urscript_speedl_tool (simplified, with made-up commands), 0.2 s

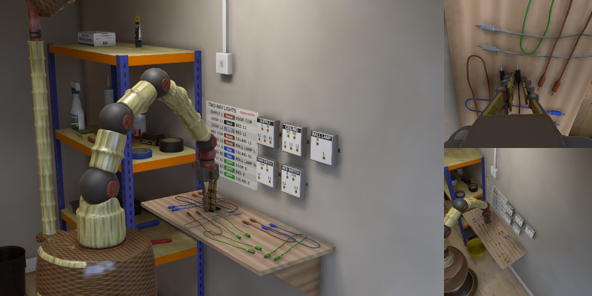R -58 834 2357, 3 100 -1, -72 1 -69, 18. Base. Camera 854, 0 24 97, 100 0 0

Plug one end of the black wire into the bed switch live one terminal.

speedl(in_tool([0.000, 0.000, 0.000, 0.00, 0.00, 0.00]), a=5)
rq_move(238)
set_base([0.000, 0.000, 0.00])
